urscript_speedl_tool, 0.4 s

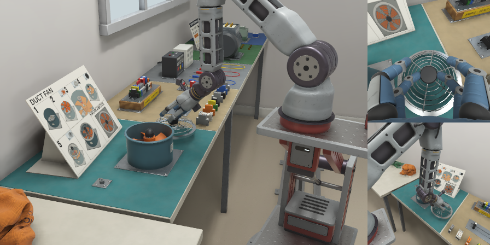R -44 620 1509, -59 70 40, 56 0 83, 72, tips 19 -43 146, 18 44 146, -18 25 147, -18 -25 147. Base. Camera 713, 0 40 92, 100 0 0

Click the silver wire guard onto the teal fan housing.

speedl(in_tool([0.121, -0.006, -0.122, -0.02, 0.00, 0.02]), a=5)
rq_move(111)
set_thumb([0.000, 0.000, 0.000])
set_index([0.000, 0.000, 0.000])
set_middle([0.000, 0.000, 0.000])
set_ring([0.000, 0.000, 0.000])
set_base([0.000, 0.000, 0.000])
